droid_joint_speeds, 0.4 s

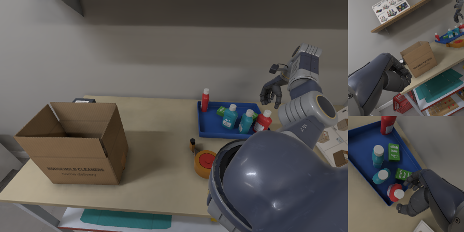R joints 88 90 -58 14 70 -86 -45, 199 -796 187, -31 18 -93, 81 -47 -36, 53, tips 15 13 124, 21 80 125, 4 81 125, -13 81 121, -28 84 109. L joints 84 76 -51 83 132 -95 -42, 397 341 353, 9 -50 -86, -51 72 -47, 0, tips 15 -41 123, 21 -51 125, 5 -49 125, -13 -51 122, -28 -53 109. Torso joints 611. Base. Head -45 41. Camera 91 -61 631, 53 -54 -65, -71 -70 0

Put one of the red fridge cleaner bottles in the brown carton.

[-0.02, -0.21, 0.04, -0.05, -0.04, 0.17, -0.27, 0.51, 0.000, 0.007, 0.000, 0.000, -0.004, 0.000, -0.001, -0.005, 0.001, 0.000, -0.006, 0.000, 0.000, -0.010, 0.000, 0.00, 0.00, 0.00, 0.00, 0.00, 0.00, 0.00, 1.00, 0.000, 0.000, 0.000, 0.000, 0.000, 0.000, 0.000, 0.000, 0.000, 0.000, 0.000, 0.000, 0.000, 0.000, 0.000, 0.000, 0.000, 0.000, 0.000, 0.00, 0.00]
